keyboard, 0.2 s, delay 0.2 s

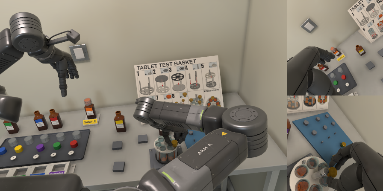R 49 613 660, 0 100 0, 90 0 43, 22, tips 15 28 124, 24 64 125, 6 65 125, -9 41 57, -22 42 51. L -272 315 643, 0 100 0, -2 0 -100, 96, tips 15 12 123, 21 -106 124, 4 -106 125, -13 -107 122, -28 -104 102. Base. Camera 721, -6 51 86, 99 11 0

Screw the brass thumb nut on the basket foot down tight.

R> q23 z2
